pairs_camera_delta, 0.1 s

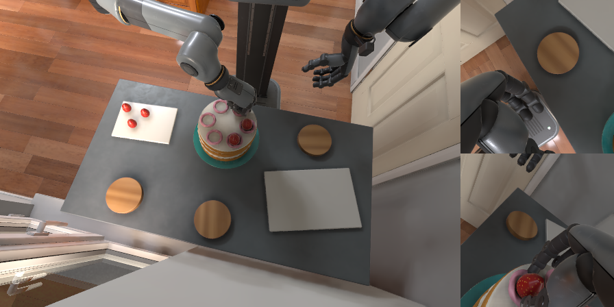R 31 -138 689, 0 32 95, 96 27 -9, 15, tips 17 23 123, 25 64 125, 6 45 65, -13 42 58. L 234 -222 654, -74 15 66, -67 -30 -68, 51, tips 17 -13 123, 27 -80 124, 6 -81 124, -16 -80 121. Base. Camera 1614, 0 -33 -95

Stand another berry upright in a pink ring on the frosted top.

R: position x=+1 y=+3 z=+4 grip=-1 thumb thumb_x=+0 thumb_y=-1 thumb_z=+0 index index_x=+0 index_y=+1 index_z=+0 middle middle_x=+0 middle_y=+0 middle_z=+0 ring ring_x=+0 ring_y=+0 ring_z=+0 | L: position x=+0 y=+0 z=+0 grip=+1 thumb thumb_x=+0 thumb_y=+0 thumb_z=+0 index index_x=+0 index_y=-1 index_z=+0 middle middle_x=+0 middle_y=+0 middle_z=+0 ring ring_x=+0 ring_y=+0 ring_z=+0 | base forward=+0 left=+0 turn_left=+0.0
